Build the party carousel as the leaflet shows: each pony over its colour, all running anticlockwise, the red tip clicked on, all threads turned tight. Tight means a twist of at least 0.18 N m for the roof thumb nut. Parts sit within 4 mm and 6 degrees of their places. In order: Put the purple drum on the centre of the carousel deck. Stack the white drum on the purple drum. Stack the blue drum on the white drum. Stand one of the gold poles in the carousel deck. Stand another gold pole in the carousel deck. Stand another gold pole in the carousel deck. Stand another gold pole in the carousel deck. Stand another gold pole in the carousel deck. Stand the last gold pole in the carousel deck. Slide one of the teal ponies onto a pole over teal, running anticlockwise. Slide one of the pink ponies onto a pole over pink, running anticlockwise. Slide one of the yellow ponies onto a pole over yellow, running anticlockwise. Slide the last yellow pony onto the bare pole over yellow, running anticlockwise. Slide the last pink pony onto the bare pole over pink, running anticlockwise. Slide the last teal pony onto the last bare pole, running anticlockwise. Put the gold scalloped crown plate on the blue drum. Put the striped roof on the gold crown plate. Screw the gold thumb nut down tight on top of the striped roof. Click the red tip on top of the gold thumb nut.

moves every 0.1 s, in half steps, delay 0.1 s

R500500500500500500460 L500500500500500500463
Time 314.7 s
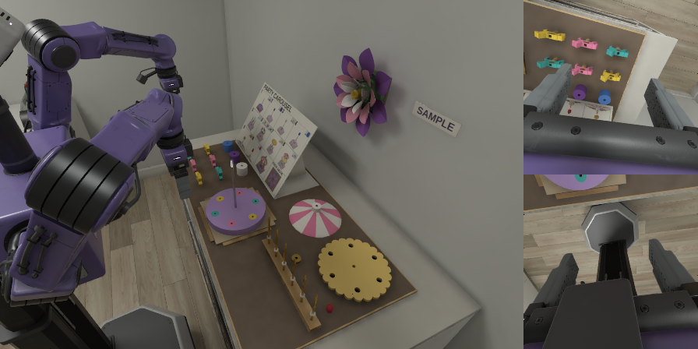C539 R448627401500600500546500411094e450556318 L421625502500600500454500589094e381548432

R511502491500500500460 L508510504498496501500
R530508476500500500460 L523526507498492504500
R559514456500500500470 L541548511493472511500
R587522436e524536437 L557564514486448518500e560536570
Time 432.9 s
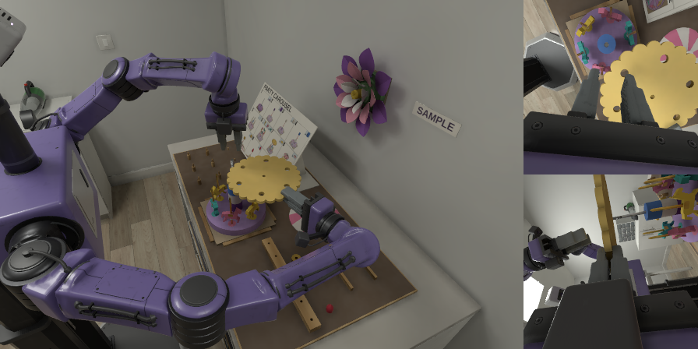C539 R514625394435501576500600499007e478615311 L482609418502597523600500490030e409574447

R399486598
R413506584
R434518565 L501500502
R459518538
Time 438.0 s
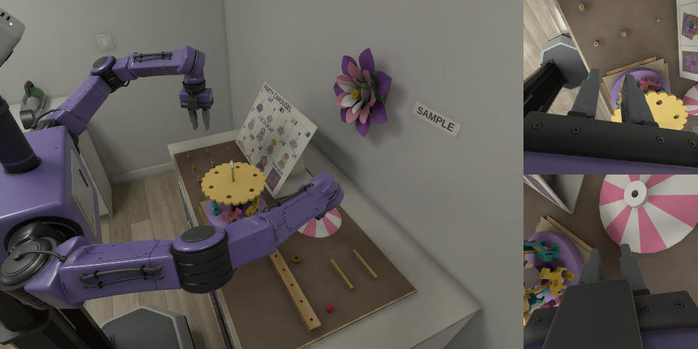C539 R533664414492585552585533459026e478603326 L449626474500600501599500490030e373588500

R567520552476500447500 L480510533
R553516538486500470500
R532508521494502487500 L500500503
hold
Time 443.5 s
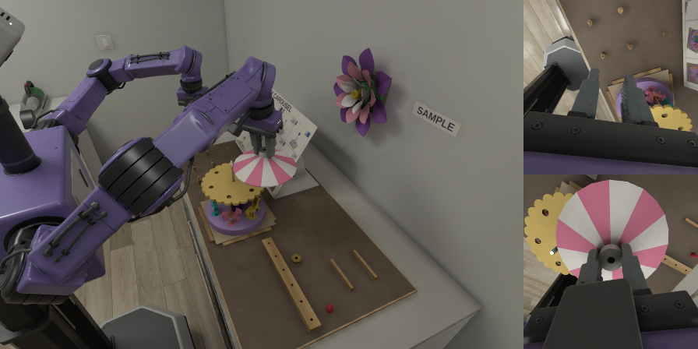C539 R504613416508598515588500453029e460565334 L446628480500600500599500490030e367591503

R444500529
R438500534
R432500536
R432502536e484488515
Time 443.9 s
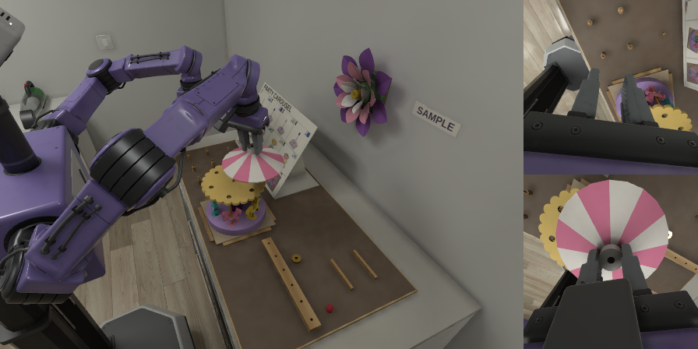C539 R494613422509598515588499453029e458563335 L446628480500600500599500490030e367591503

R432500536
R436502532
R453508524
R468516515
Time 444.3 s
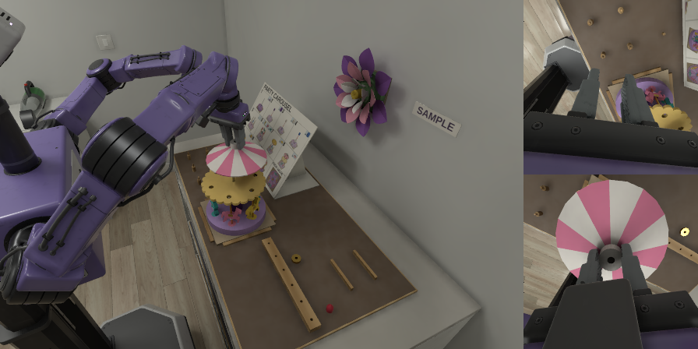C539 R482614428509599515588500453029e454560339 L446628480500600500599500490030e367591503

R488522507
R496522501
R500516500
hold
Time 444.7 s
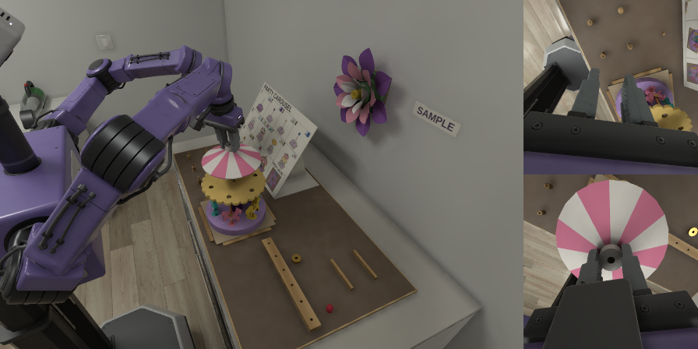C539 R479617429508599515588500453029e454560340 L446628480500600500599500490030e367591503

hold
hold
R500526500
R502554499
R500582497e523520500
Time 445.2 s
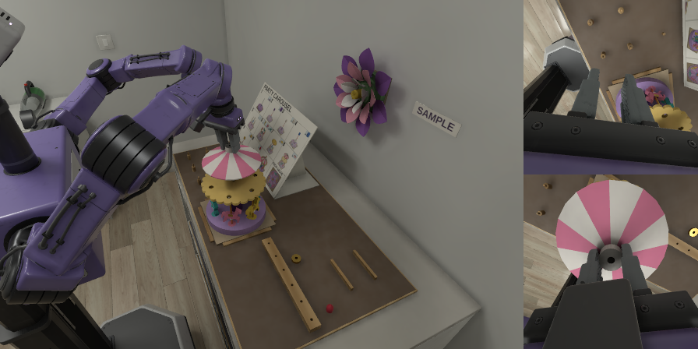C539 R479619429508598515588500453029e454560340 L446628480500600500599500490030e367591503

R502590499e524524501
R500576500e520520502
R500552500e512514503
R497524500
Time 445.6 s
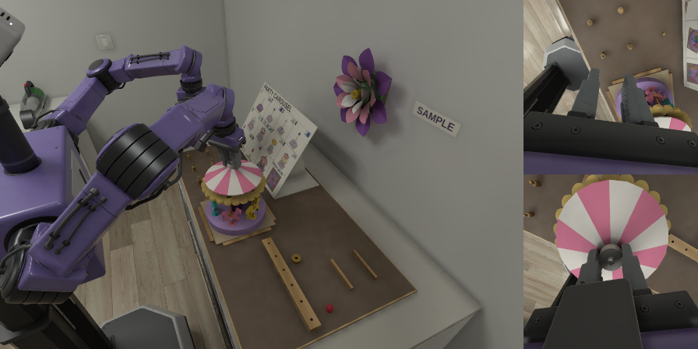C539 R480634429508599515588500453029e458564340 L446628480500600500599500490030e367591503

hold
R499500498
hold
hold
R500500500500500500517
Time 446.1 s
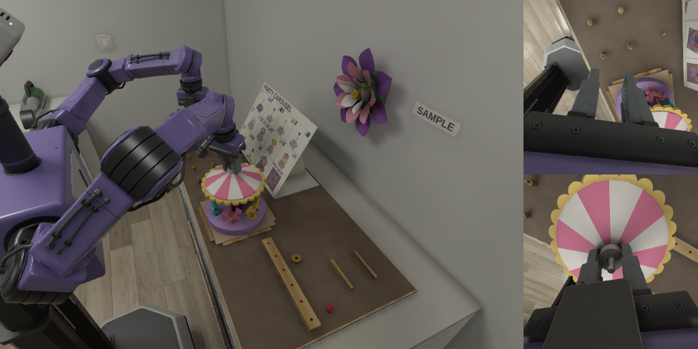C539 R480637429508598515588500453029e458565340 L446628480500600500599500490030e367591503

hold
hold
hold
R498488497
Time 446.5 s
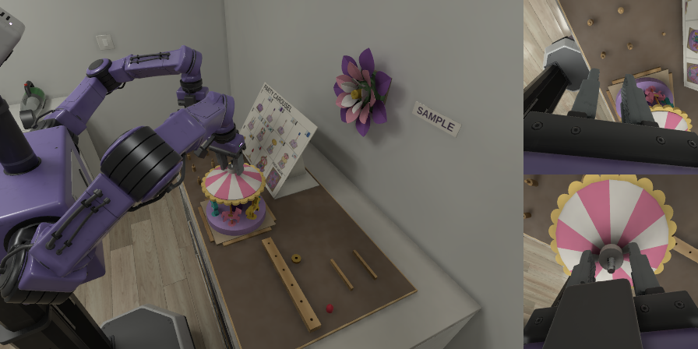C539 R480637429508598515588500453046e458565340 L446628480500600500599500490030e367591503

R497466492
R502442486500498500500
R511428476500492500500
R533434458498476501500
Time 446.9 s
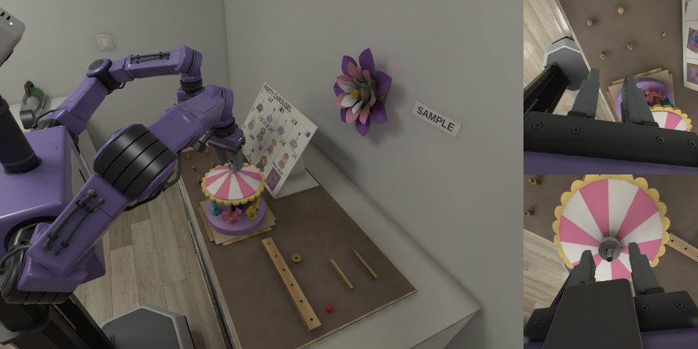C539 R480630428508598515589500454046e457563339 L446628480500600500599500490030e367591503

R560450437496450501500e531524445
R579482422494424502500e549548443
R585516417491408502500e556564448
R582552423490400500500e555572459
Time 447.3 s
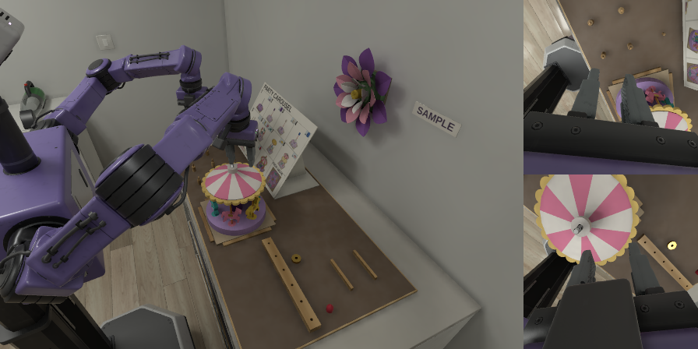C539 R490622416502599515599500486046e461566330 L446628480500600500599500490030e367591503

R571576431490396497500e550576470
R563592440490396497500e543578477
R556600445492396496500e538578480
R553604448493396495500e533576484
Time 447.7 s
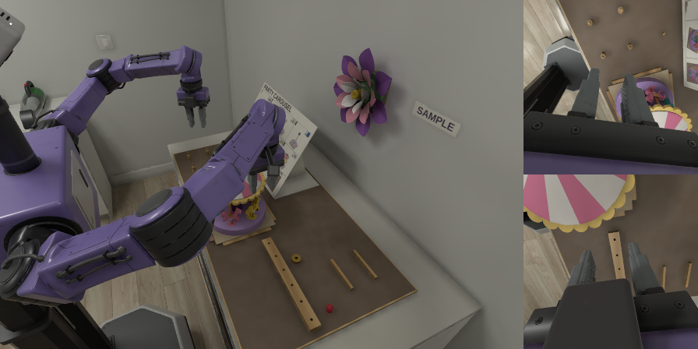C539 R503636404495600508587500549046e471580323 L446628480500600500599500490030e367591503

R552606449495394494500e528574483
R553608451495394491500e524576481
R552606453497396490500
R554606452498402491500
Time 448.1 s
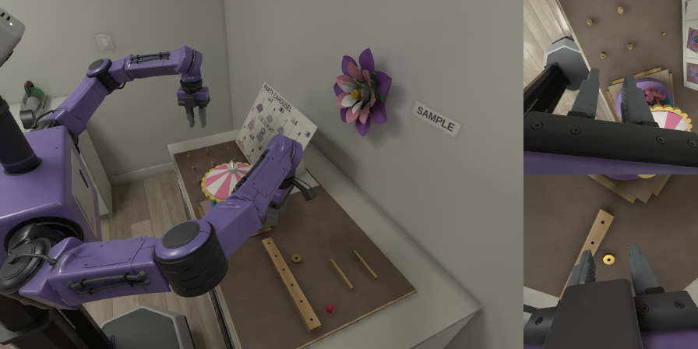C539 R513656395496600502538500592046e476594320 L446628480500600500599500490030e367591503

R558604447499414493500
R554592449501436494500
R546568458501462494500
R530540474500482497500
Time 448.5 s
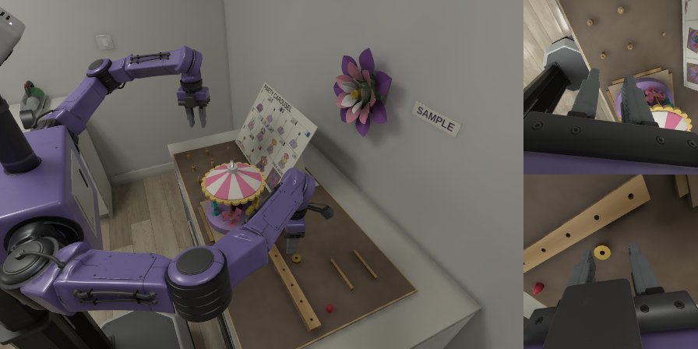C539 R523674386499600500489500599046e478606317 L446628480500600500599500490030e367591503

R516518488500494497500e501518494
hold
hold
hold
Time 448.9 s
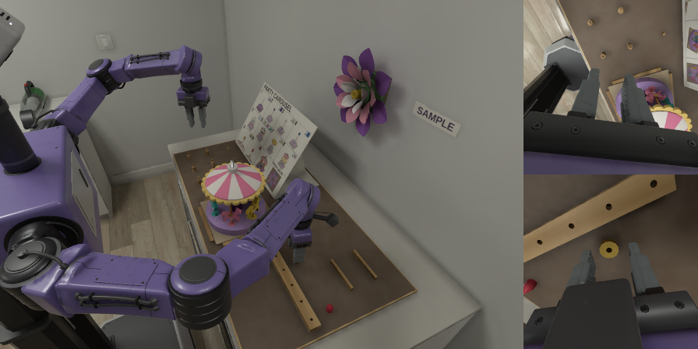C539 R526677384500600500484500599046e478609316 L446628480500600500599500490030e367591503

hold
R502500499500494500497
R503500498500486500500
R505502496500480500500
R505506496500476500500
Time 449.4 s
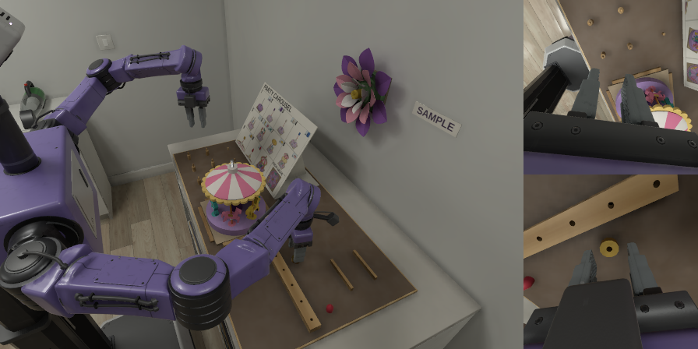C539 R526677383500600500479500598043e478610316 L446628480500600500599500490030e367591503

R502514496500480500500
R500524497500486500500
R502534499
R500536500
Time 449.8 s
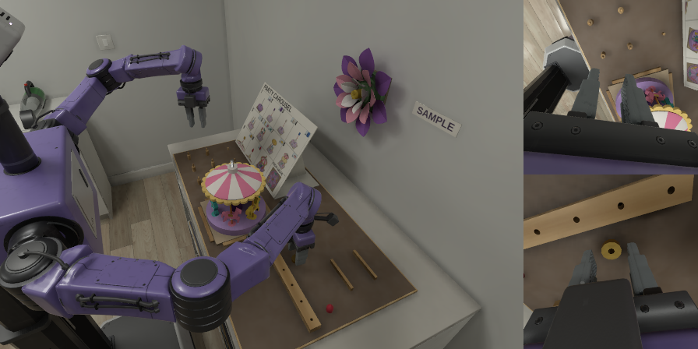C539 R527680383500600500468500595043e478611315 L446628480500600500599500490030e367591503

R500528500
hold
hold
hold
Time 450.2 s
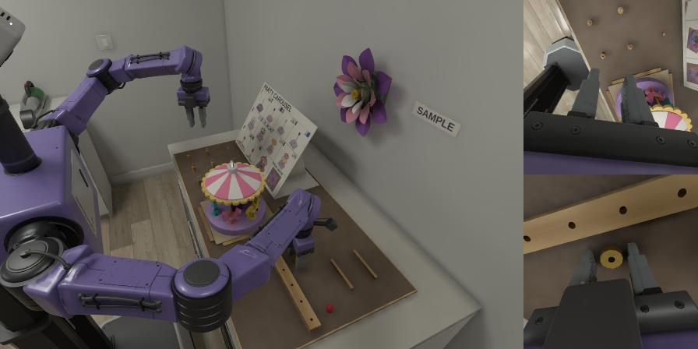C539 R527685383500600500468500595043e478613316 L446628480500600500599500490030e367591503

R500498500500500500460
R500500500500500500460
R500500500500500500460
hold
R500496500
R498476501
